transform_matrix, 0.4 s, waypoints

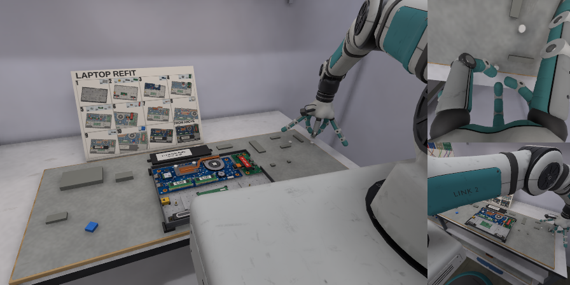R 666 -389 51, 0 0 -100, 77 -64 0, 21, tips 0 -19 132, 112 -36 130, 11 15 133, -12 15 132, -113 -36 129. Base. Camera -2 248 501, 81 -27 -52, -29 -96 5
matrix: 0.643 0.765 0.001 0.666 0.765 -0.643 0.002 -0.389 0.002 -0.001 -1.000 0.051; gripper: 0.021; thumb: 0.000 -0.019 0.132; index: 0.112 -0.036 0.130; middle: 0.011 0.015 0.133; ring: -0.012 0.015 0.132; little: -0.113 -0.036 0.129
base: 0.000 0.000 0.000

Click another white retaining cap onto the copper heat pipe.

matrix: 0.643 0.765 0.001 0.662 0.765 -0.643 0.002 -0.390 0.003 -0.001 -1.000 0.016; thumb: 0.000 -0.017 0.132; index: 0.113 -0.036 0.128; middle: 0.010 0.013 0.133; ring: -0.011 0.014 0.132; little: -0.113 -0.036 0.130
